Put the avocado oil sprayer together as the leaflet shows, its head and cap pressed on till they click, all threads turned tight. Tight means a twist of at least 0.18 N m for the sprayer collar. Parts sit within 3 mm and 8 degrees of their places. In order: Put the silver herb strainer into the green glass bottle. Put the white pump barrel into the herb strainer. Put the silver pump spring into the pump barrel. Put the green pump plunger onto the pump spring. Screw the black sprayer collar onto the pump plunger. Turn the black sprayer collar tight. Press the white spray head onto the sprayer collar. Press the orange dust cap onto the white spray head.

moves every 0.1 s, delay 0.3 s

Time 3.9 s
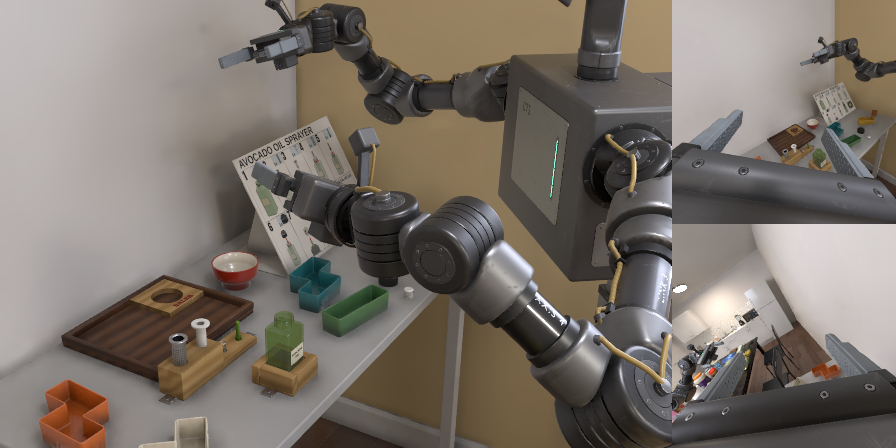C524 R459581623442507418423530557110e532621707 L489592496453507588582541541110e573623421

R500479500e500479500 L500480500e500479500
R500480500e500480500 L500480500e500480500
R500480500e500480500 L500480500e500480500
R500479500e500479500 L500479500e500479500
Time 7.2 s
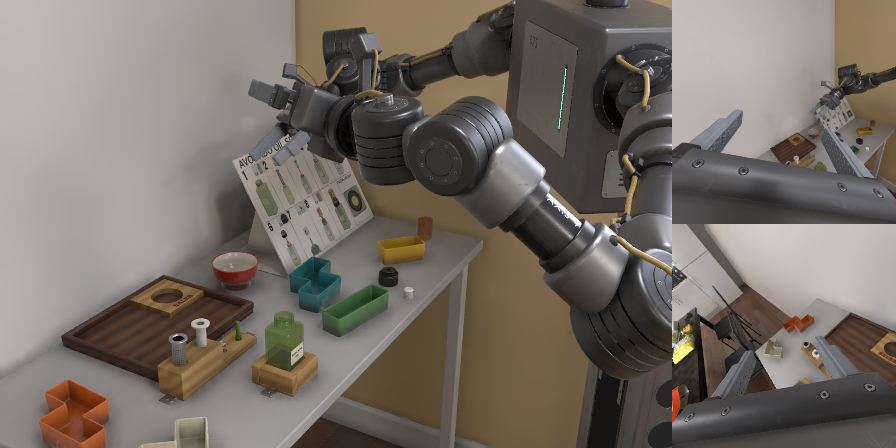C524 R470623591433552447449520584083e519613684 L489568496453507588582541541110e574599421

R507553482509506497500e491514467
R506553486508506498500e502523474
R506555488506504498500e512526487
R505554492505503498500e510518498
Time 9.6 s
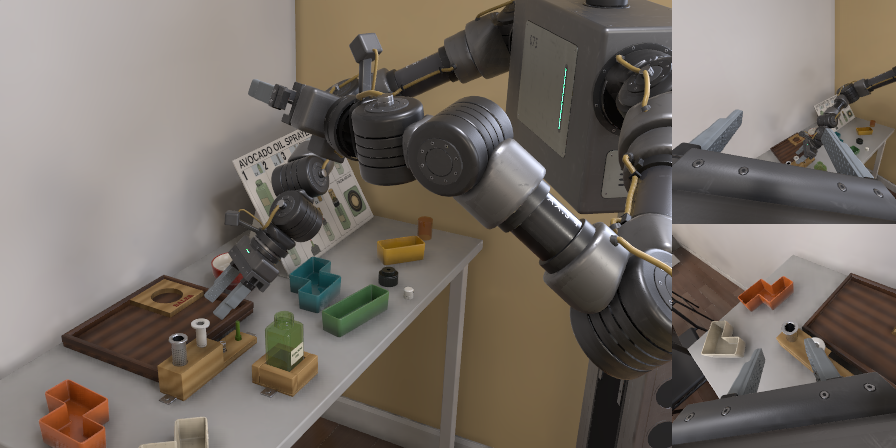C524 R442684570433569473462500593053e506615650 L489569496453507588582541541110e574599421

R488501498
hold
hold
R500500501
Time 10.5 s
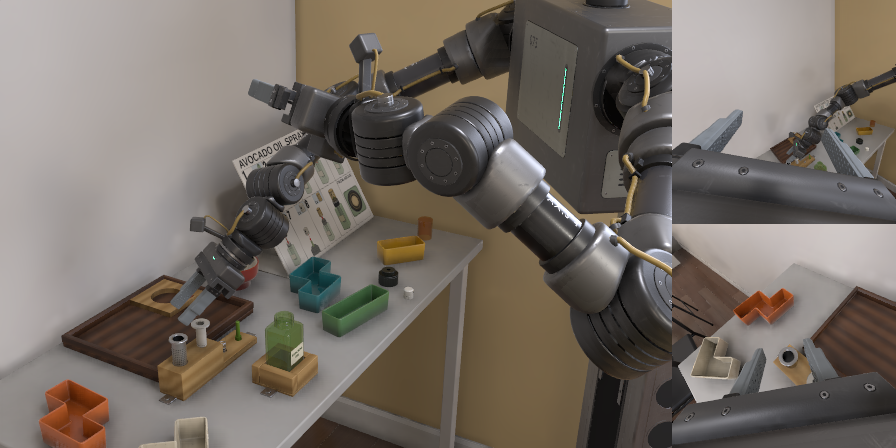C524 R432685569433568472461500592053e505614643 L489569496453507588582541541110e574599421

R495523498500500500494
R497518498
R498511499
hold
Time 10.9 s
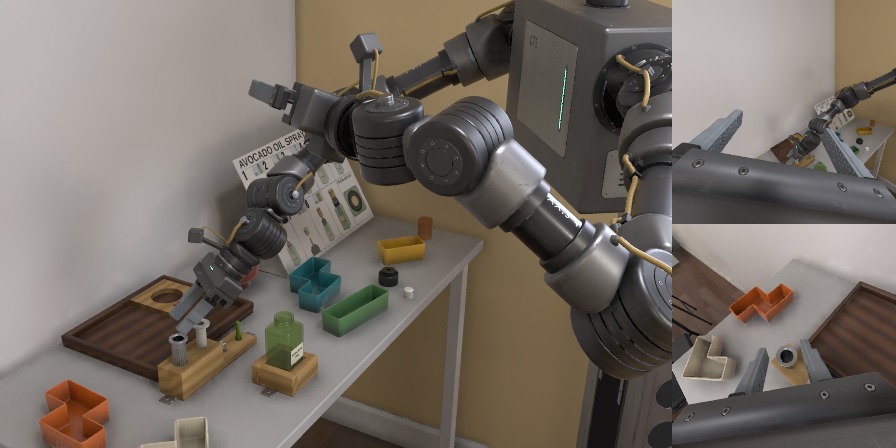C524 R430693568433568472461500592042e507618638 L489569496453507588582541541110e574599421

R500501501
hold
R500500501500500500494
hold
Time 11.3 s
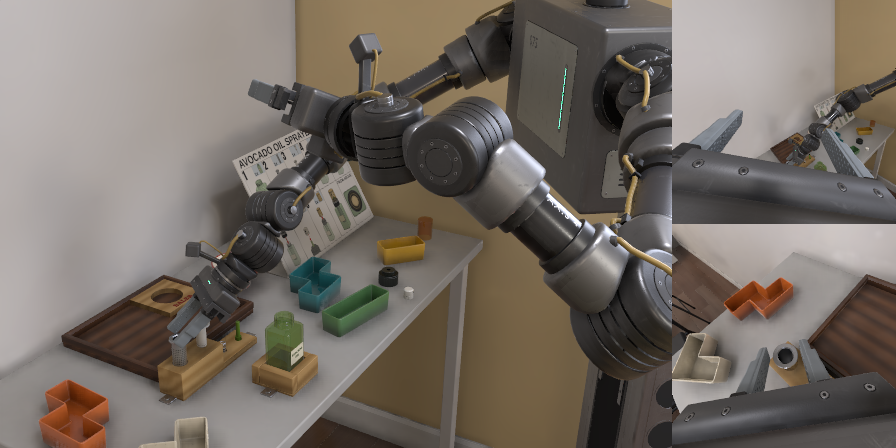C524 R429697568433569472461500592042e507620636 L489569496453507588582541541110e574599421

hold
R500500500500500500494
hold
R500500500500500500494
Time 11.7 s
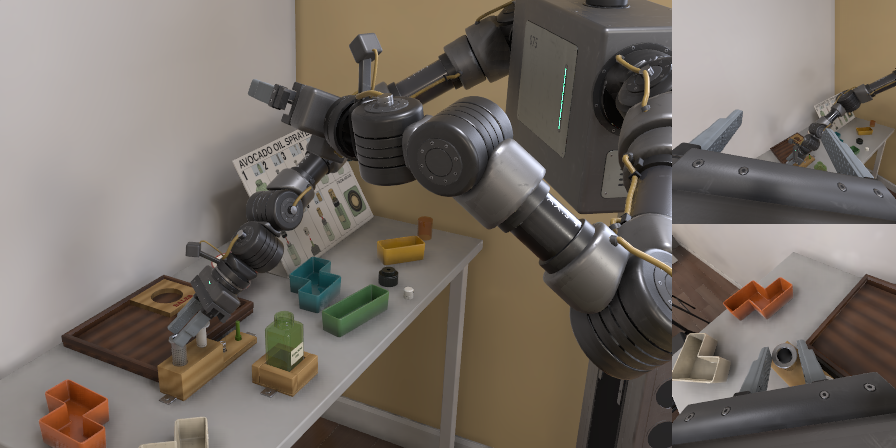C524 R429697568433569472461500592036e507620636 L489569496453507588582541541110e574599421

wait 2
R500485500
R501470500
R501454501
R505449501
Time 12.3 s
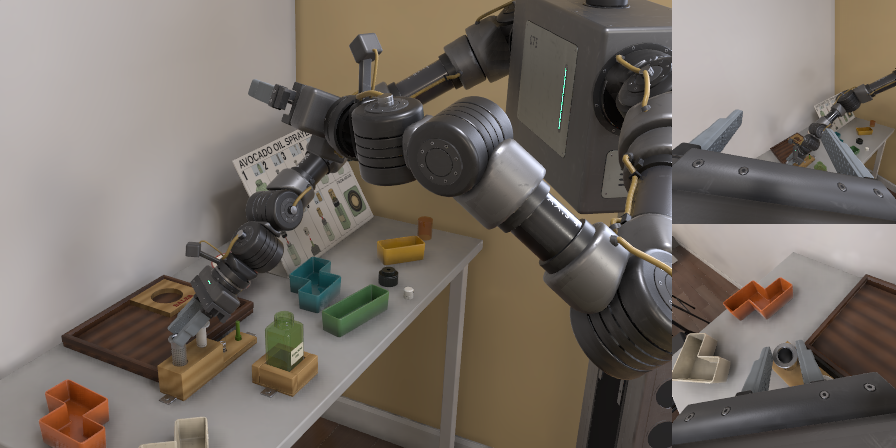C524 R429697568433569472461500592033e507620636 L489569496453507588582541541110e574599421

R515449503500501500500
R529456505500502500500
R542468508500503500500
R550477509500503500500
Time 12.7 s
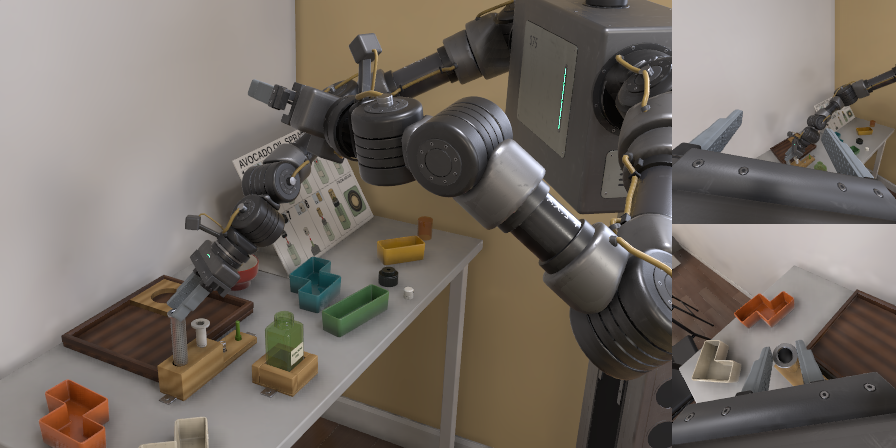C524 R431678568433568472461500592033e503610646 L489569496453507588582541541110e574599421

R554484510500503499500
R555486510500503499500
R553487510500503499500e506512502
R551488509500503500500e502509489
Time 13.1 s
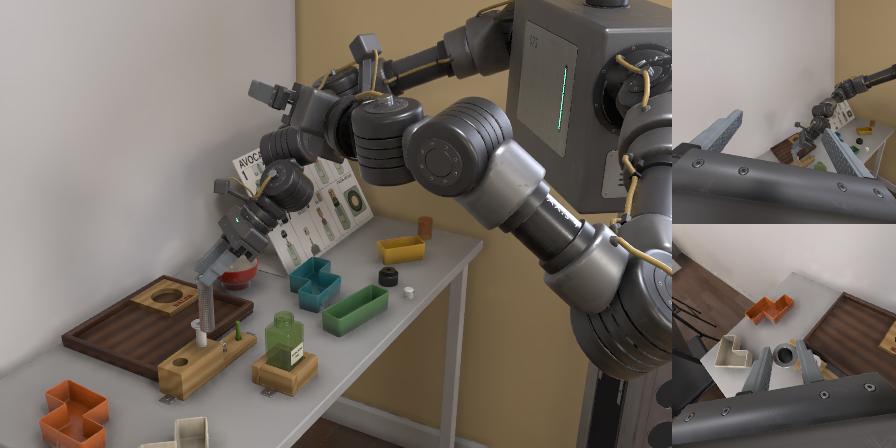C524 R448666571431568475465500594033e505610656 L489569496453507588582541541110e574599421

R540491507e496500481
R530496503500502500500e487482476
R522501503e478458474
R512505503501502499500e481460479
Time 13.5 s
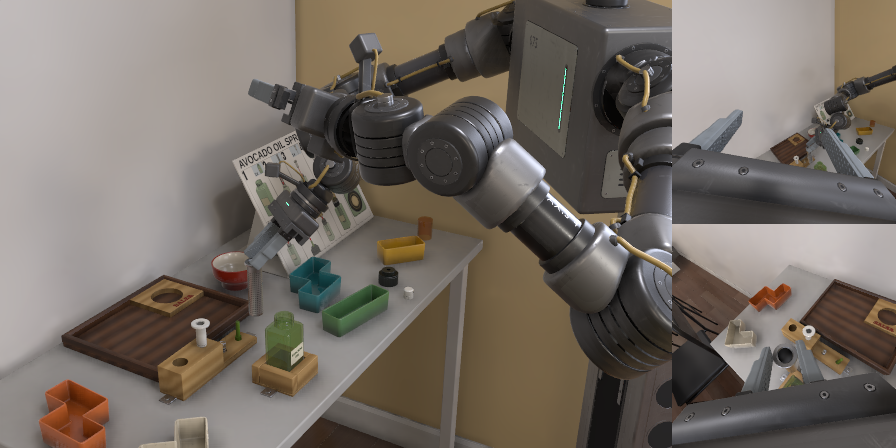C524 R469661576431568476468501595033e506613655 L489568496453507588582541541110e574599421

R505508504e491478489
R501507502e498494497
R501503501500500500500
hold
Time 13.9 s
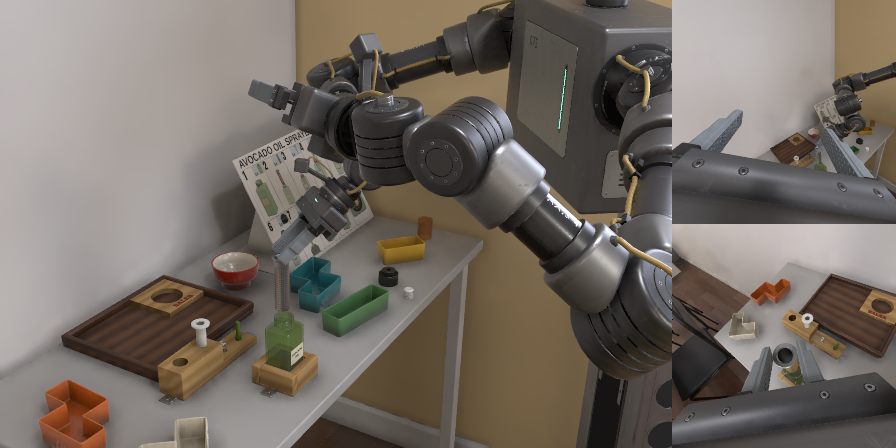C524 R476660577430568477470500595033e500602648 L489569496453507588582541541110e574599421

hold
hold
hold
R500506500e500500502
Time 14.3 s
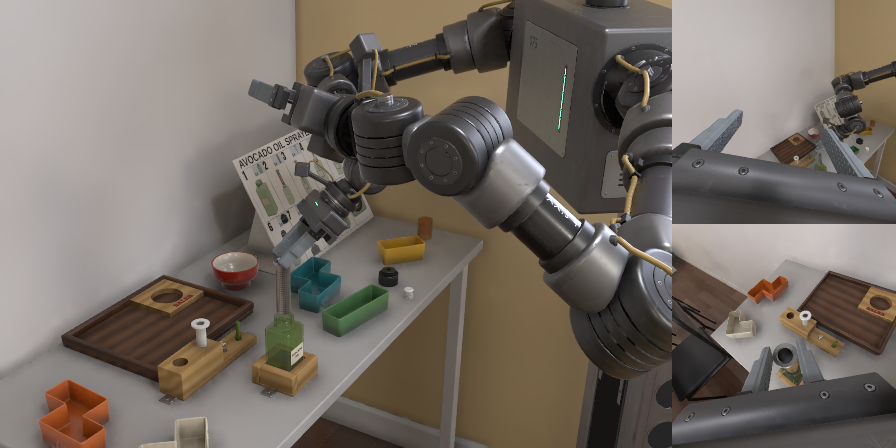C524 R476662577430569478470500595033e500600647 L489568496453507588582541541110e574599421

R500512500e501501505
R500519500
R501525500
R501532500
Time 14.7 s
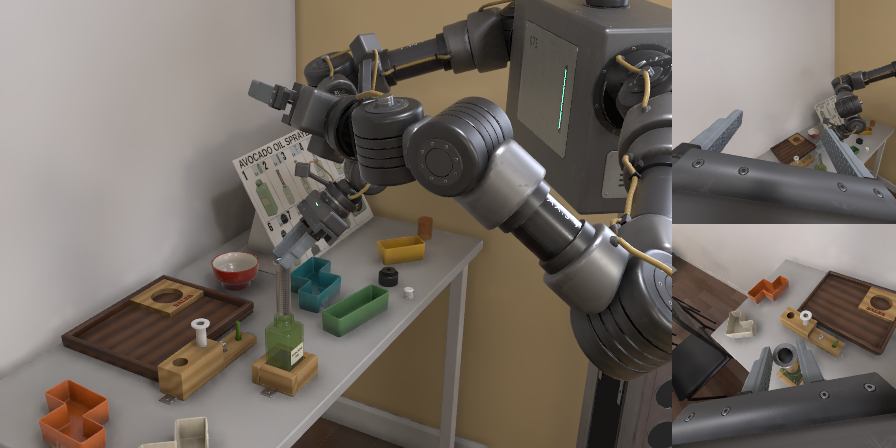C524 R476664577430569478470500595033e500601648 L489569496453507588582541541110e574599421

R500536500
R501537501
R501534500
R500526500
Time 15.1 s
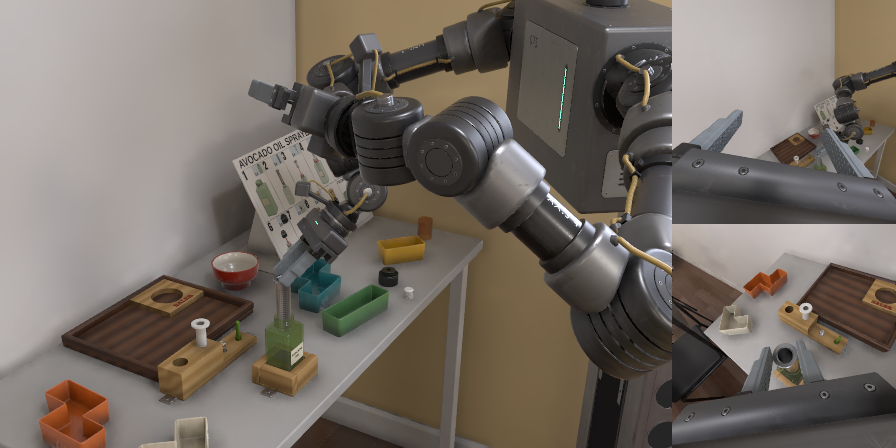C524 R476675577430569479471500596033e502604651 L489569496453507588582541541110e574599421

R500519500
R500510501
hold
hold
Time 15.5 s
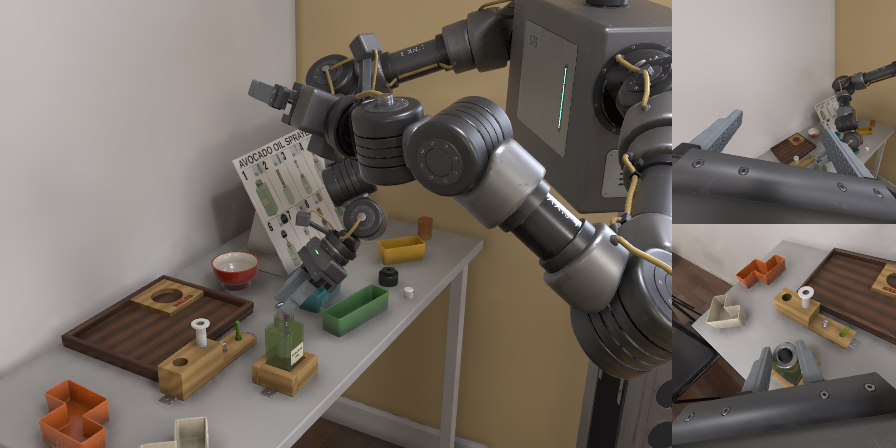C524 R476687577430568478470500596033e501603647 L489569496453507588582541541110e574599421

hold
hold
R500500500500500500513
R500499500
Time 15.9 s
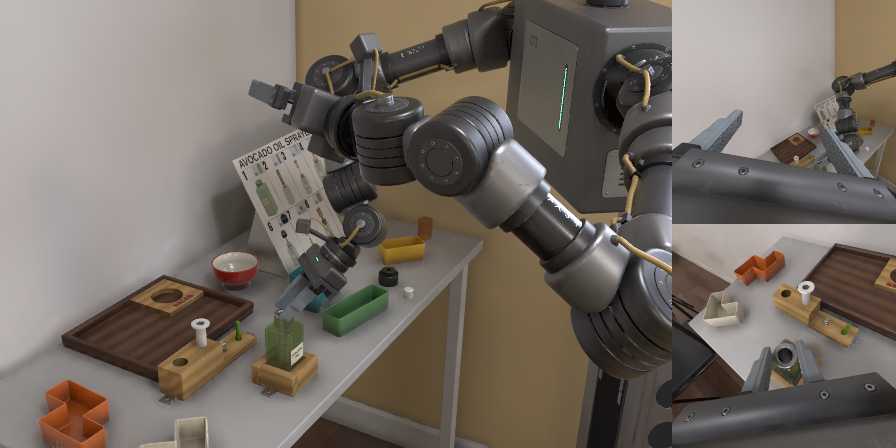C524 R476689577430568478470500595033e501603647 L489568496453507588582541541110e574599421

hold
hold
hold
R494492501
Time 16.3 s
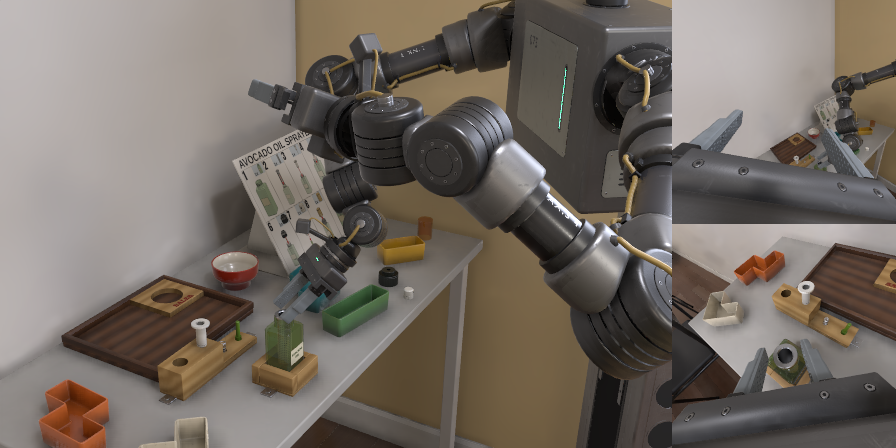C524 R476689577430568478470500595046e501603647 L489569496453507588582541541110e574599421

R486485502
R471490503500499499500
R460501505500499499503
R452508506500499499500
R451509506500498500505e497493494
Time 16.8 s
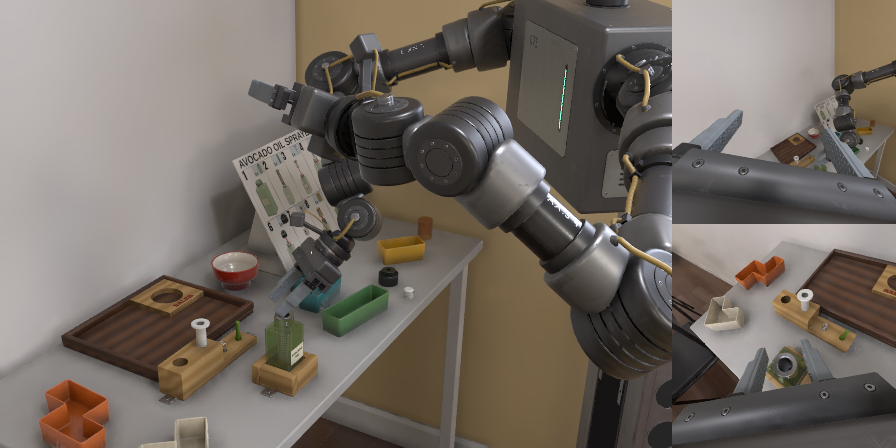C524 R473685577430568478470500595046e500602649 L489568496453507588582541541110e574599421

R451508506e497495492
R454507506500498500500
R462506505
R471505504
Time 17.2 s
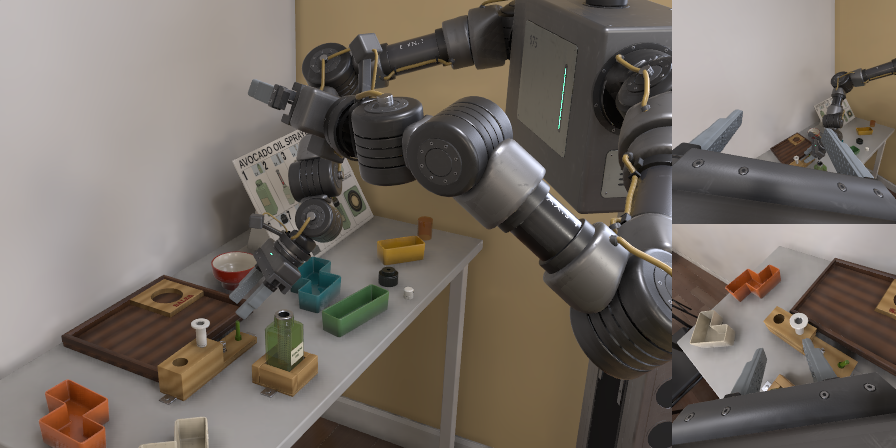C524 R451689580432569477468500595051e499597647 L489569496453507588582541541110e574599421

R482503502
R489502502500500500500e502505500
R496501501
hold
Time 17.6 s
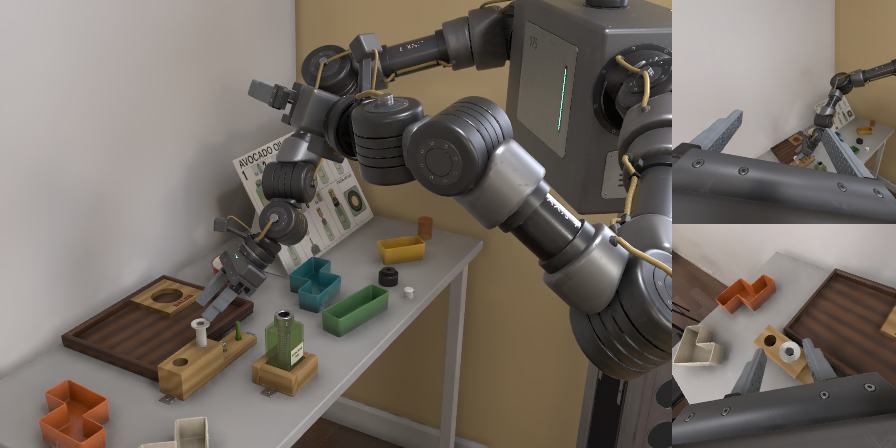C524 R438691581432569476467500594051e499598645 L489569496453507588582541541110e574599421

hold
R500500500
hold
R500504500500500500494
R500513500
R500517500
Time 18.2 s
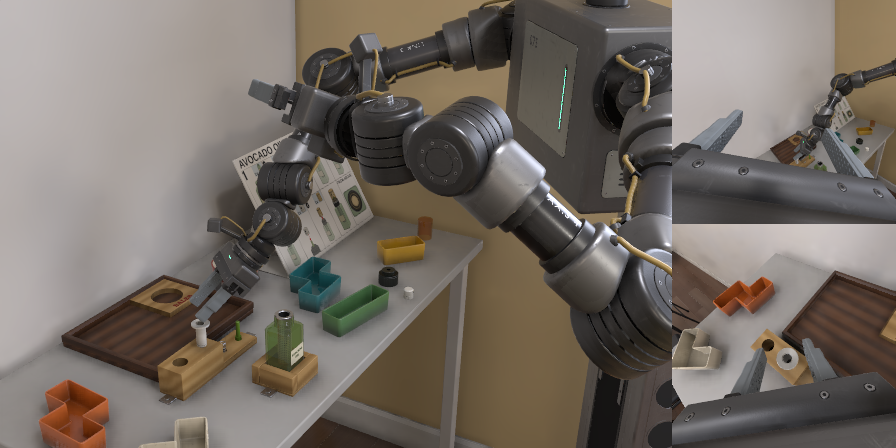C524 R437691581432570476467500594051e499599645 L489569496453507588582541541110e574599421

R500514500500500500497
R500508500
hold
hold
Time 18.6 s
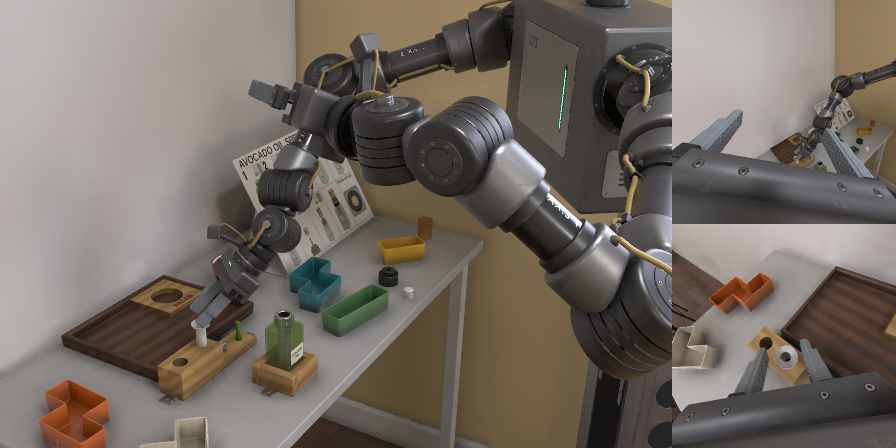C524 R437696581432570476467500594042e500603643 L489569496453507588582541541110e574599421

hold
R500499500500500500494
hold
R500500500500500500494
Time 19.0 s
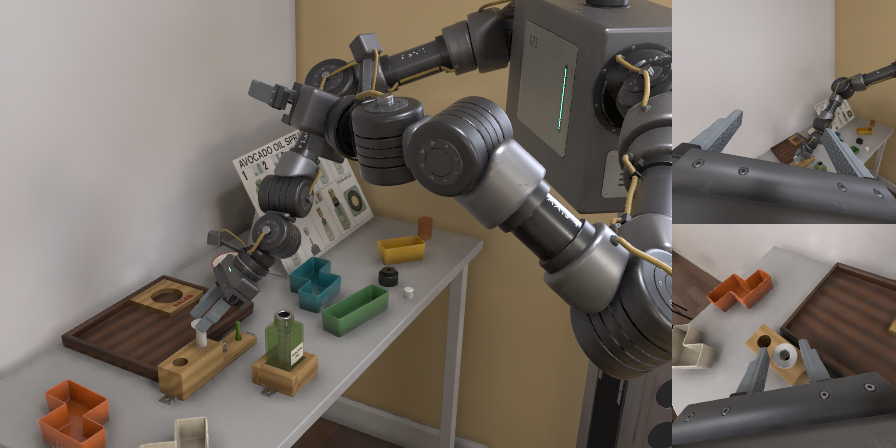C524 R437697581432570476467500594042e500604643 L489568496453507588582541541110e574599421

hold
R500500500500500500494
hold
hold
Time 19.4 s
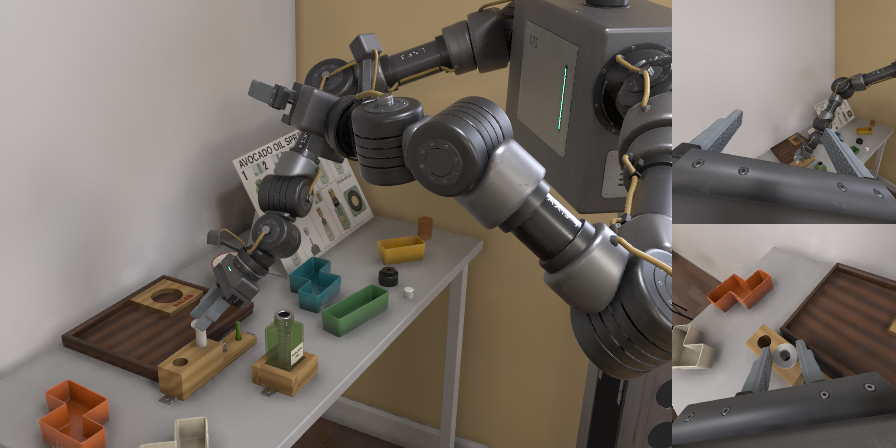C524 R437697581432570476467500594033e500604643 L489569496453507588582541541110e574599421

hold
R500487500
R500473500
R500458501
R503452500
R510450499
R518452498500501500500e496467512
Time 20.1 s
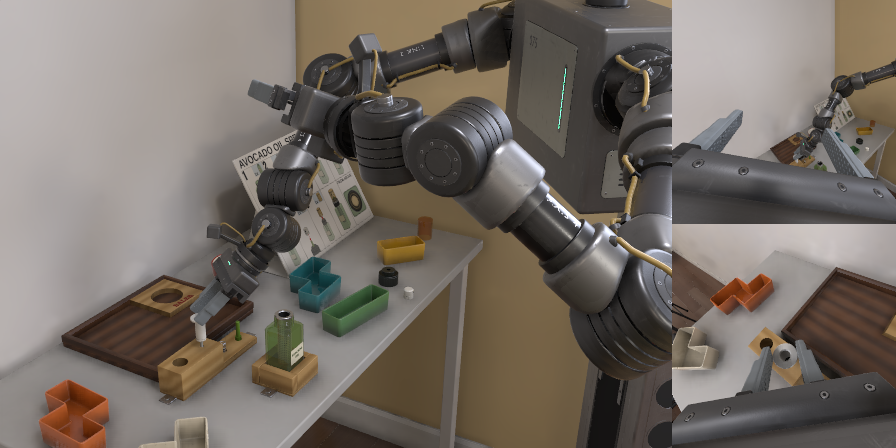C524 R437690581432570476467500594033e499597646 L489569496453507588582541541110e574599421

R530459496e497471509
R539468495
R546479495501501499500
R549485495501502499500
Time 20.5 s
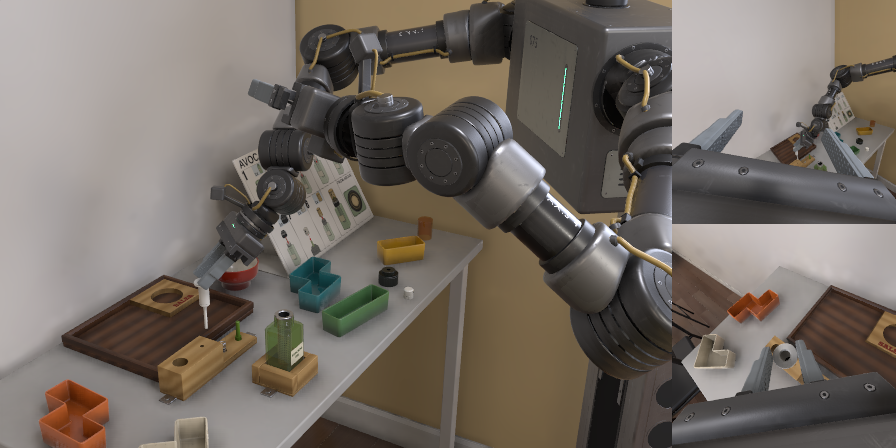C524 R442670581432569476468500595033e497584652 L489568496453507588582541541110e574599421

R551489493
R550492493500502500500
R541497494e497503470
R530502496e497504473
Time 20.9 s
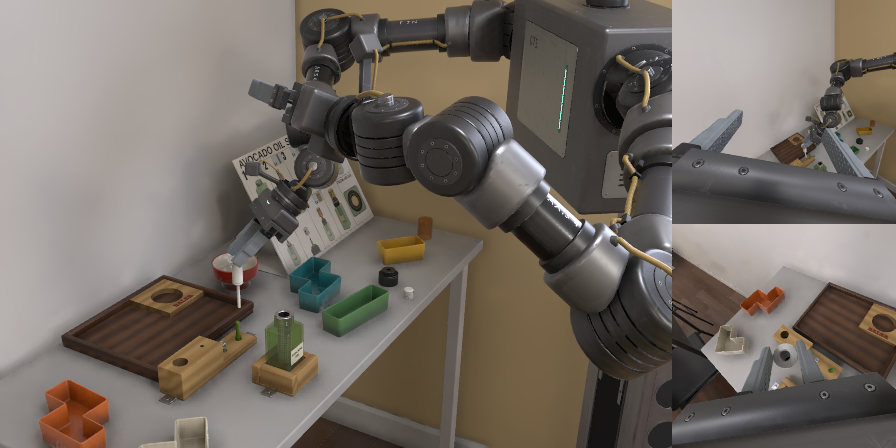C524 R461662579432570478469500595033e496582651 L489568496453507588582541541110e574599421

R516507498e499505483
R507509500
R501506501
hold
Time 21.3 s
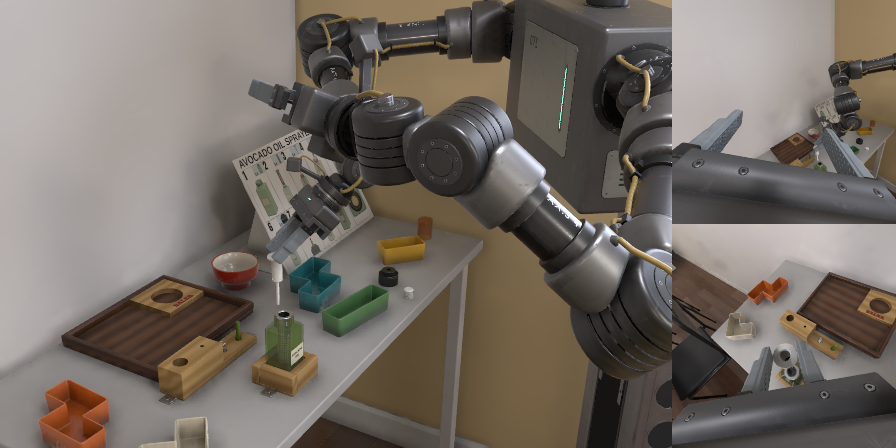C524 R476661577432570478470500595033e495583642 L489569496453507588582541541110e574599421

hold
hold
hold
hold
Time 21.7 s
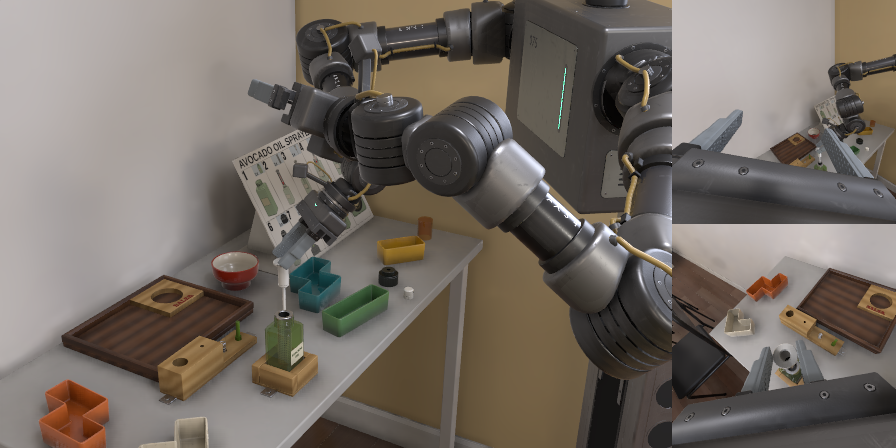C524 R476663577432570479470500595033e496584641 L489569496453507588582541541110e574599421

R500509500
R500518499
R500527500
R500530500
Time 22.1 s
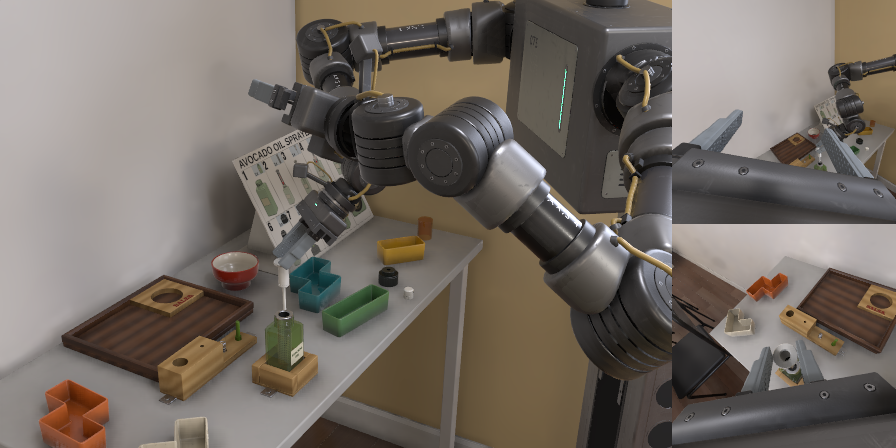C524 R476663577432570479470500595033e496585641 L489569496453507588582541541110e574599421

R500528501e504513503
R500525500e502508500
R501525500e501506497
R501527500
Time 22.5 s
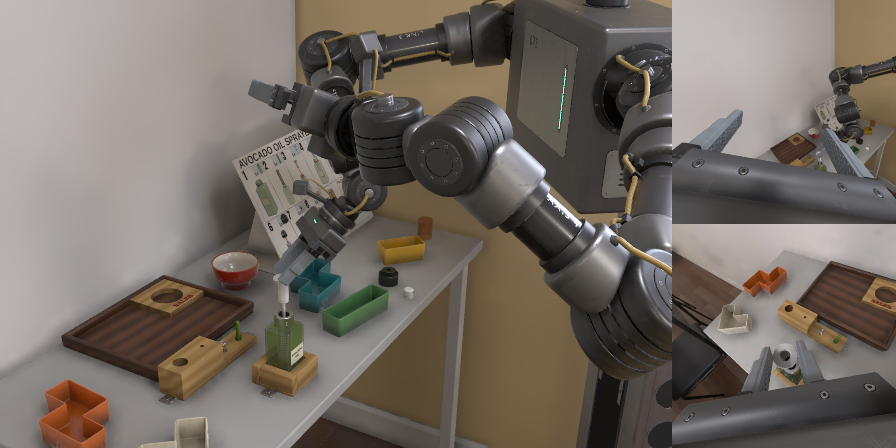C524 R476674577432570479470500596033e497593643 L489569496453507588582541541110e574599421

R501523500
R500517500
R500509500
hold
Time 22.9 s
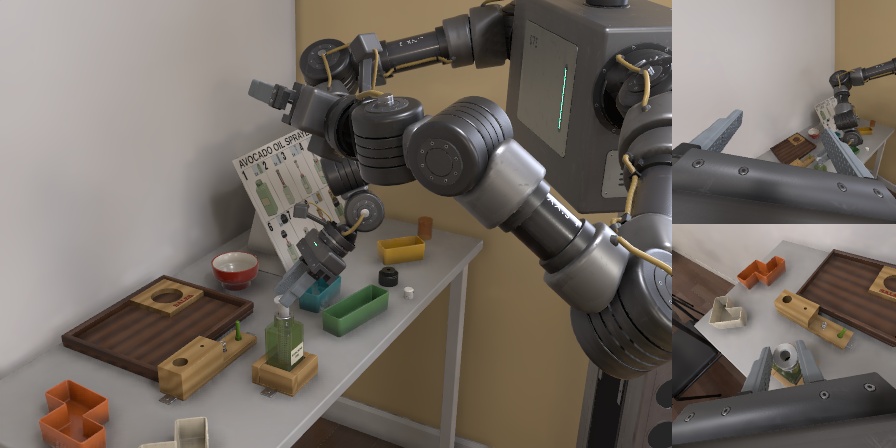C524 R476683577432570479470500595033e498595642 L489569496453507588582541541110e574599421

R501500500
hold
hold
R500500500500500500513
R500499500
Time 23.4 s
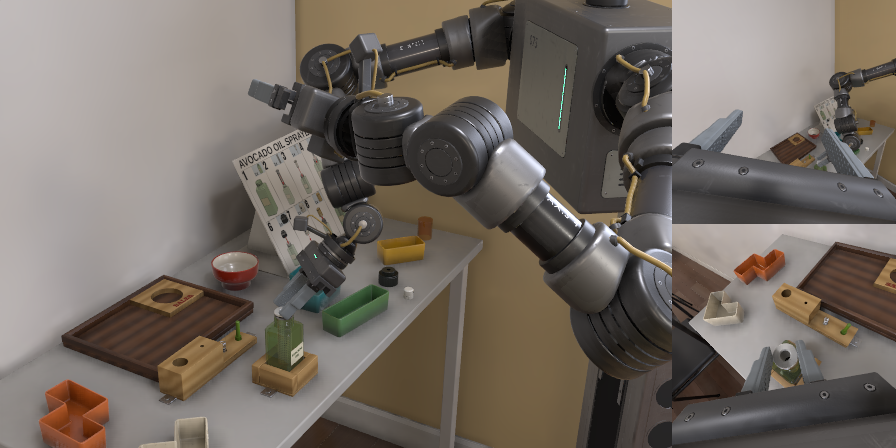C524 R476688577432570479470500595033e498596641 L489569496453507588582541541110e574599421

hold
hold
hold
hold
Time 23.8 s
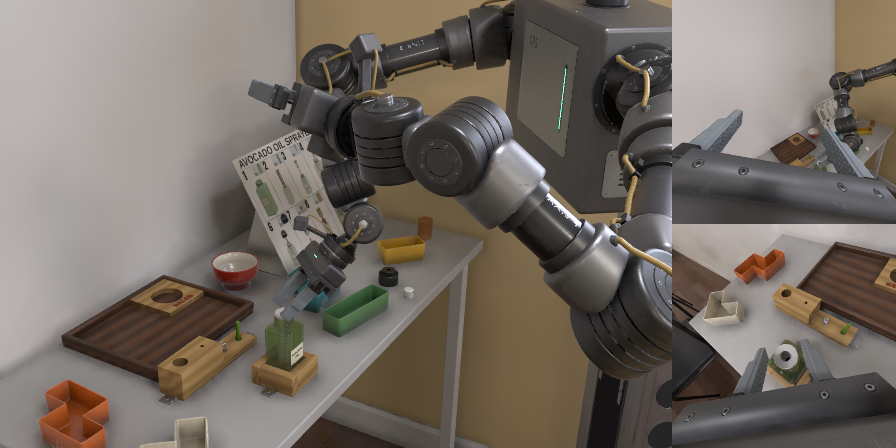C524 R476687577432570479470500595046e498596641 L489569496453507588582541541110e574599421

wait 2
R498488501500499500500
R494478504501497499494
R482484511501493498500e499482528
R471502518502489496494e505494542
R464517522502488497494e511511546
R461525523501487498494e514521539
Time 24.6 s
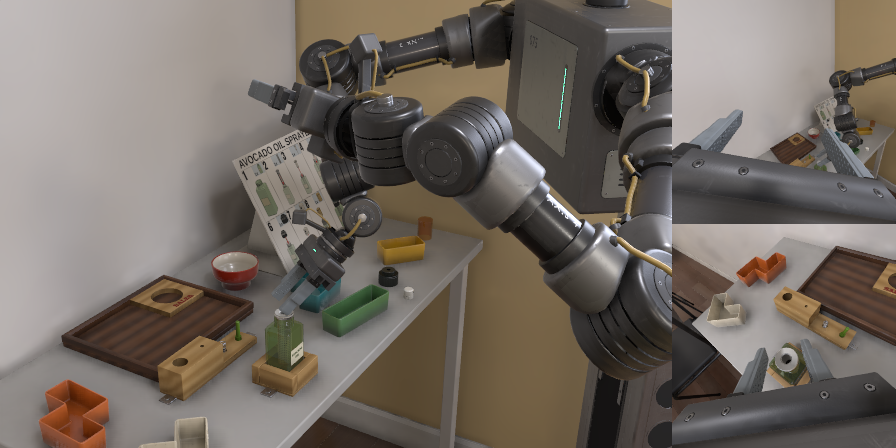C524 R474682578433571477467500595040e497591646 L489569496453507588582541541110e574599421

R462529522500487498494e513521528
R462530521500487499494e512522519
R465531519500488500500e510522508
R469534519500490500500e507524497
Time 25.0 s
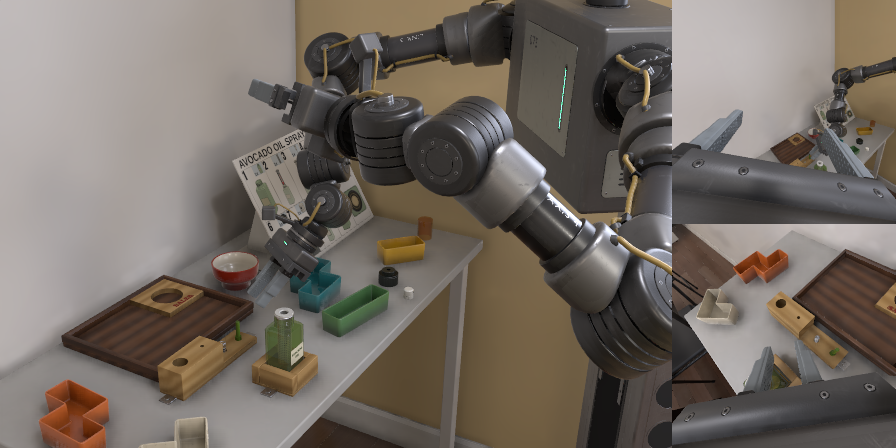C524 R462688585440574470454499589030e500595658 L489569496453507588582541541110e574599421

R479532514499492500500e505521491
R489530508499495500500
R496522502500497500500
R499513501500499500500
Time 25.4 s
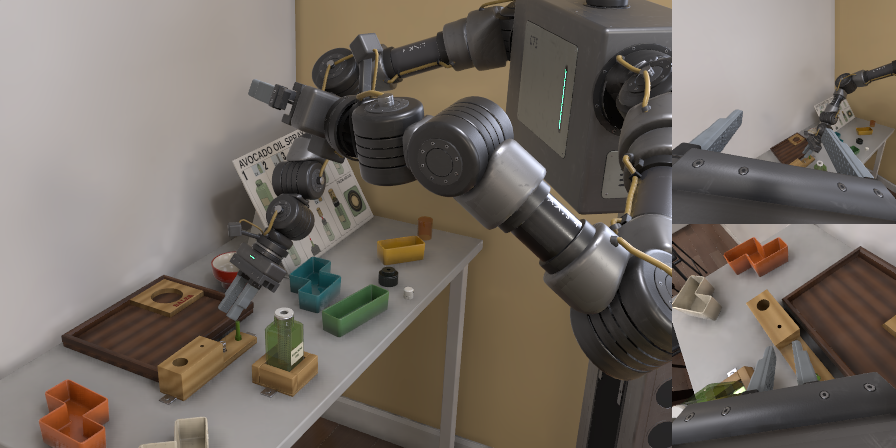C524 R447702593447575460440500580024e505606661 L489568496453507588582541541110e574599421

R501506500
hold
hold
hold
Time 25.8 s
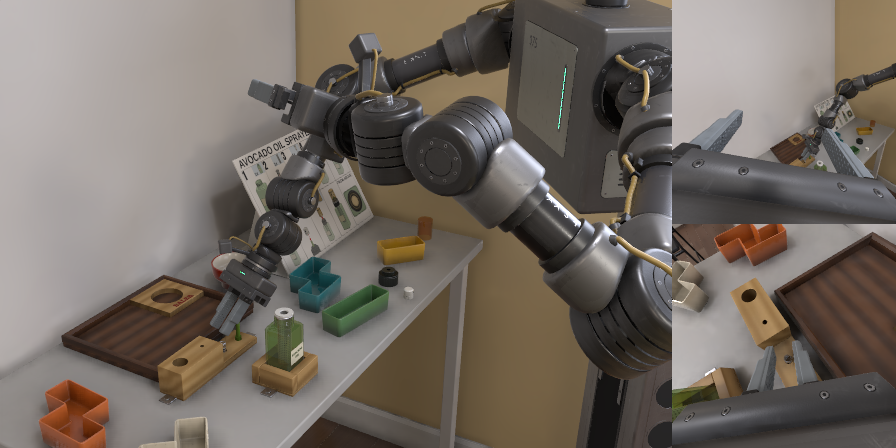C524 R445709594449575458436500577024e506610658 L489569496453507588582541541110e574599421

R500510500500500500497
R500518500
R500519500
R499511501
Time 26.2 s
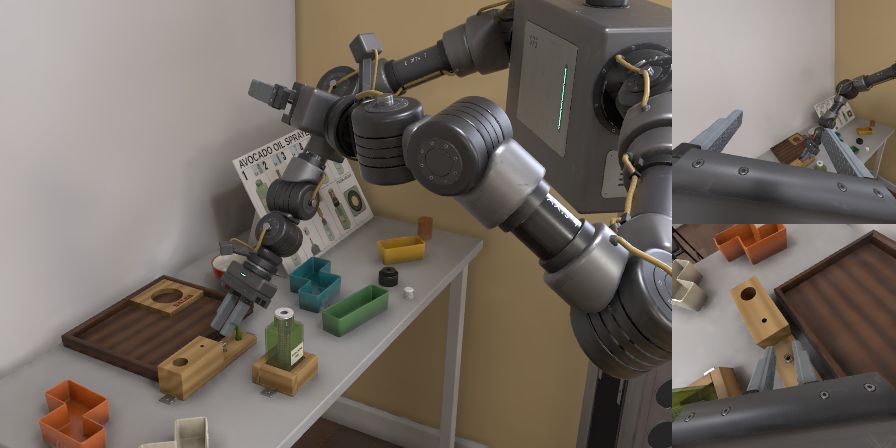C524 R445711594448574458437500577022e506611657 L489568496453507588582541541110e574599421

R500506500
hold
hold
R500500501500500500497
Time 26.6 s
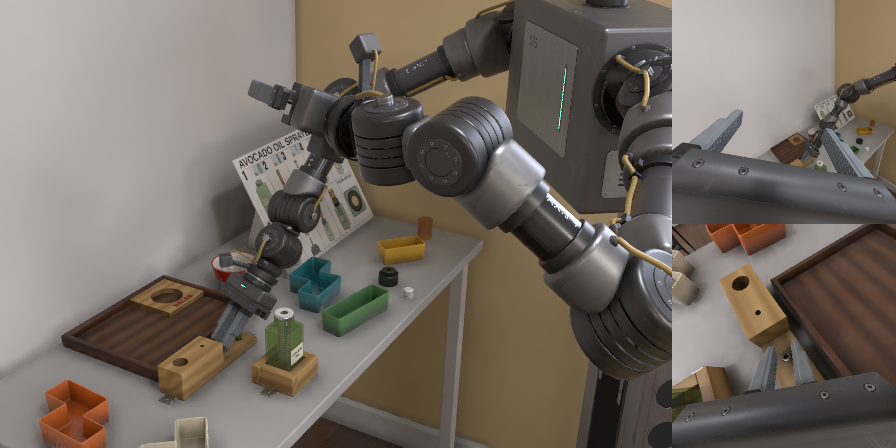C524 R445716594449575457436500577021e508616655 L489569496453507588582541541110e574599421

hold
hold
R500500500500500500497
hold
R500499500500500500497
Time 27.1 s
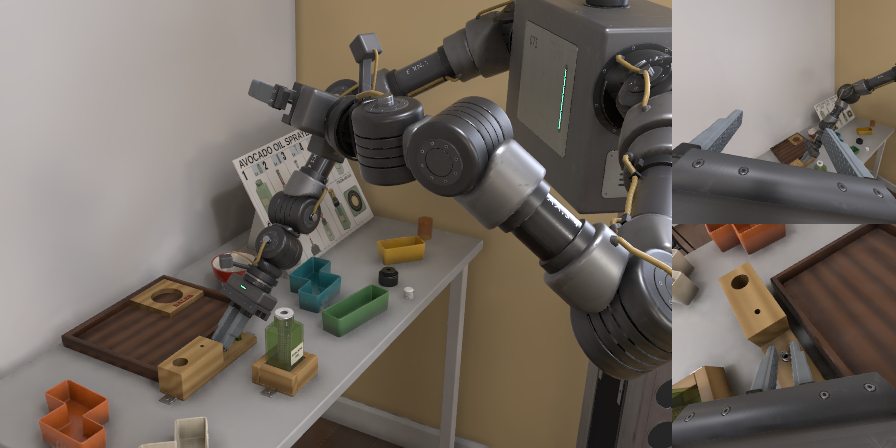C524 R445717594449575457436500577018e508616654 L489569496453507588582541541110e574599421

hold
R500500500500500500497
hold
hold
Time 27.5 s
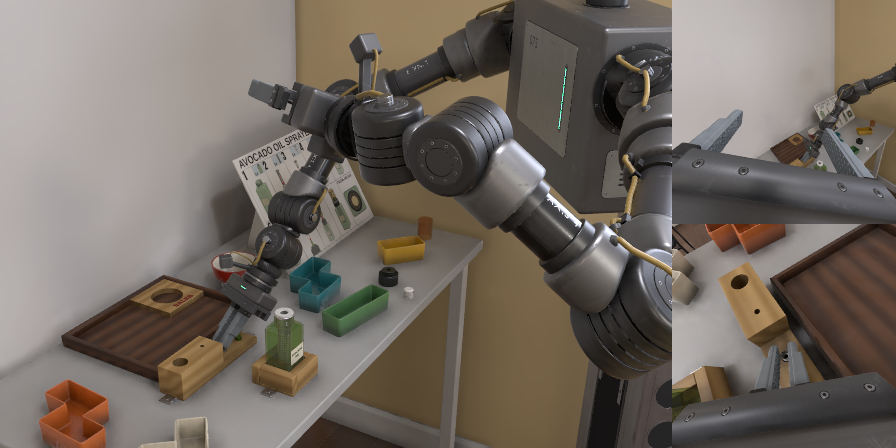C524 R445716594449575457436500577012e508616654 L489569496453507588582541541110e574599421

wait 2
R500485501
R501469500500501500500
R502453499500502500500
R507447496500503500500
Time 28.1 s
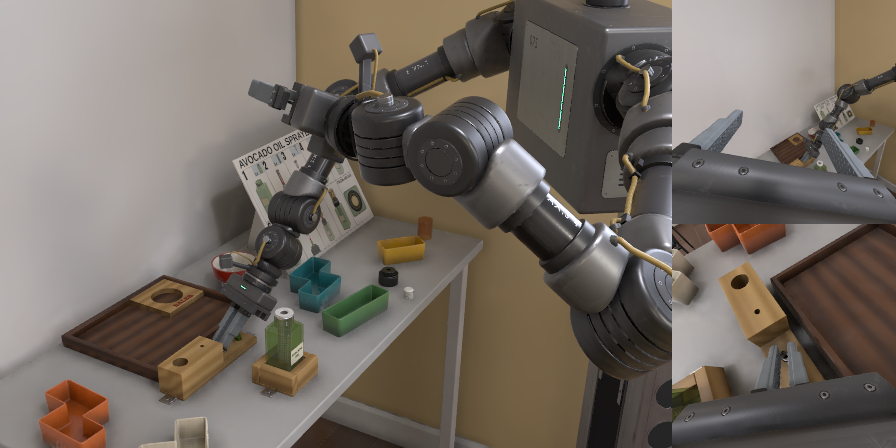C524 R445715594449575457436500577011e507615655 L489569496453507588582541541110e574599421

R514446492500504500500
R524450486501505499500e493465513
R534460480501506499500e493473503
R540468475500507499500
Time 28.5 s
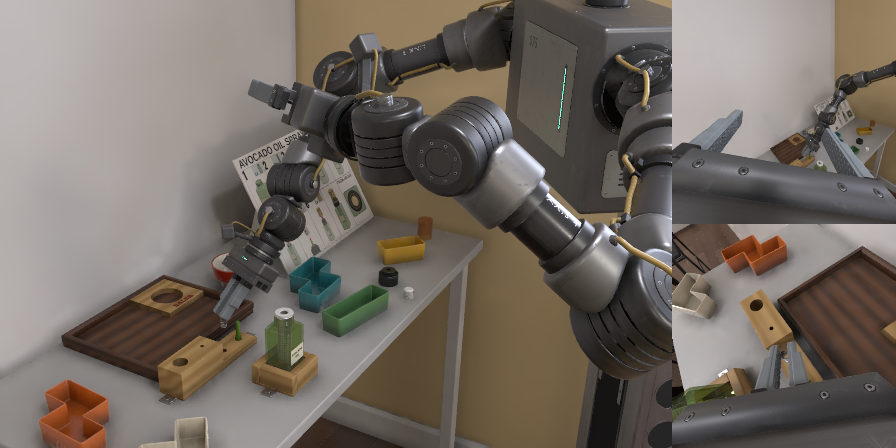C524 R448695593447574460440500580011e504601665 L489569496453507588582541541110e574599421

R545477473500507500500
R545481473500507500500
R540488476500506501500
R531495481499505501500
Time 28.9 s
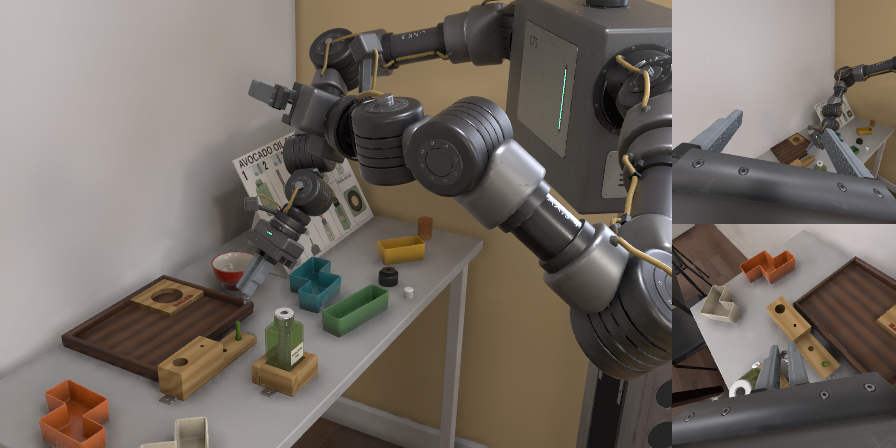C524 R463681584444575465447500585011e502593664 L489569496453507588582541541110e574599421

R519504489500504500500
R508507495
R501506499
hold
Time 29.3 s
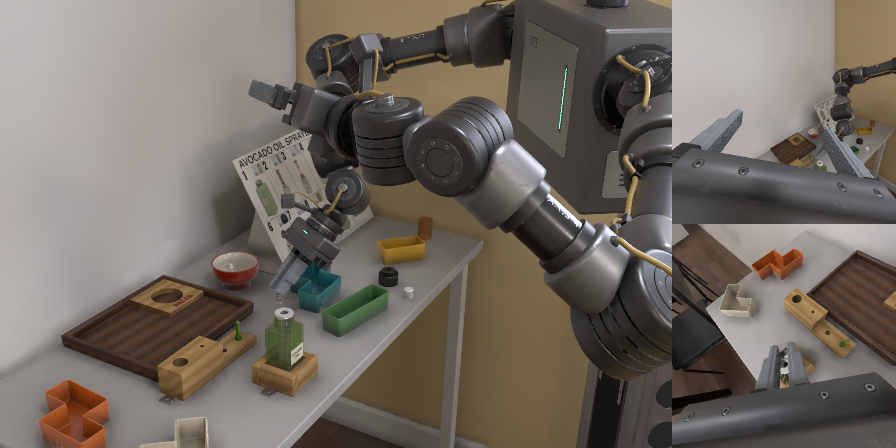C524 R476679577441574469454500589011e500596657 L489569496453507588582541541110e574599421

hold
hold
hold
R501504500
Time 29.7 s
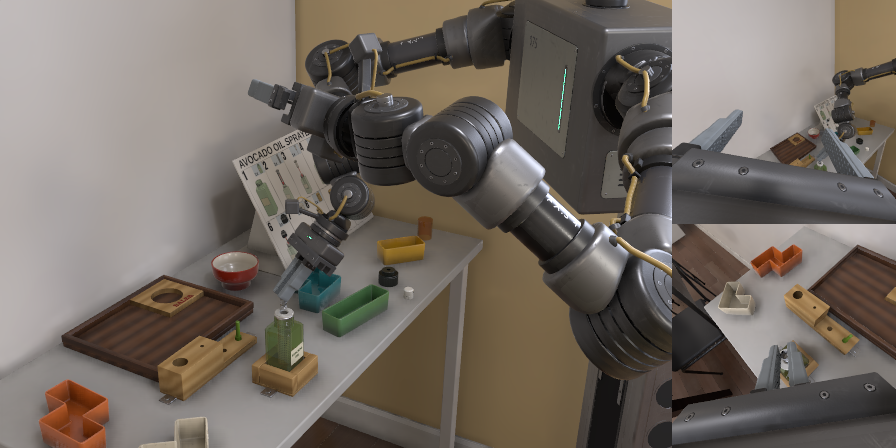C524 R476680577441575470454500589011e500597656 L489568496453507588582541541110e574599421

R501508500
R501511500
R500510500
R500510500
R500509500
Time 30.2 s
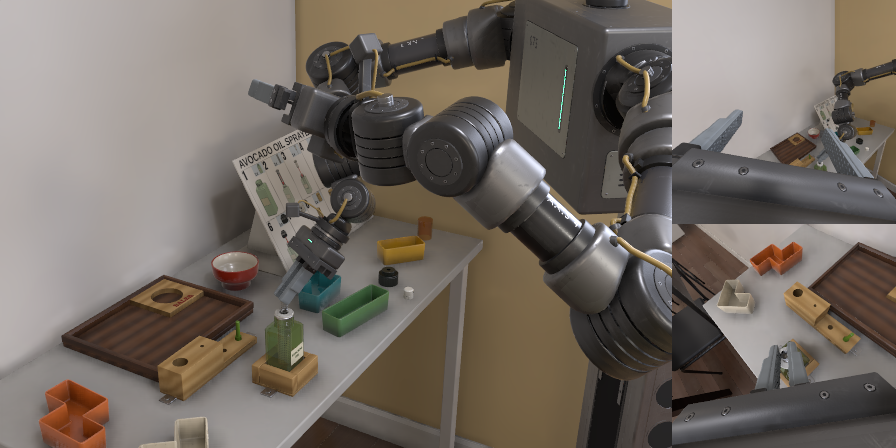C524 R476683577441575470454500589011e501599656 L489569496453507588582541541110e574599421

R500506500
hold
R500500500
hold
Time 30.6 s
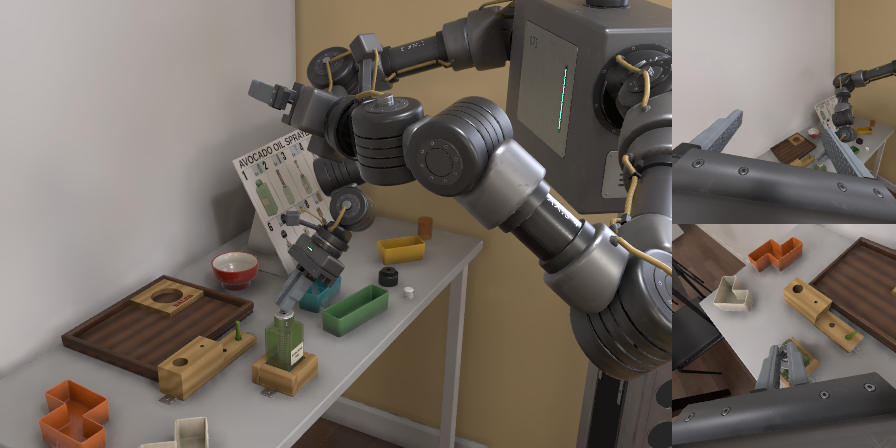C524 R476686577441575470454500589011e501601655 L489569496453507588582541541110e574599421

hold
R500500500500500500513
R500499500
hold
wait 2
